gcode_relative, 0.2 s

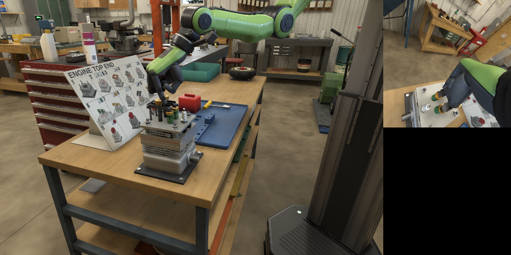R 703 -198 1039, 0 0 -100, 99 -11 0, 0, tips 21 44 80, 17 49 125, 6 43 75, -10 40 66. Base. Camera 969 365 1240, -48 -77 -42, -85 53 -1

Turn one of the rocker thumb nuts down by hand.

G91 G1 X-11.2 Y-13.9 Z-1.6 A-0.1 B-0.1 C-2.1 S0.0
M100 (index) 0.1 -1.0 -0.6
